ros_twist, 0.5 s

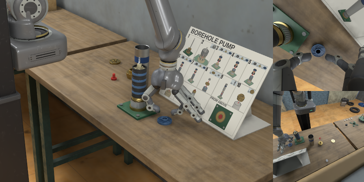R 415 -310 38, -1 0 -100, 60 -80 -1, 40, tips 0 -33 157, 30 125 157, 0 30 160, -30 124 157. Base. Camera -523 -1358 806, 55 71 -44, 80 -60 2

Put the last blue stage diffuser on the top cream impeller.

twist: {linear: {x: 0.000, y: 0.000, z: -0.008}, angular: {x: 0.00, y: 0.00, z: 0.00}}
gripper: {position: 0.038}
thumb: {thumb_x: 0.000, thumb_y: 0.006, thumb_z: 0.000}
index: {index_x: 0.000, index_y: 0.000, index_z: 0.000}
middle: {middle_x: 0.000, middle_y: -0.005, middle_z: 0.000}
ring: {ring_x: 0.000, ring_y: 0.000, ring_z: 0.000}
cmd_vel: {linear: {x: 0.000, y: 0.000}, angular: {z: 0.000}}
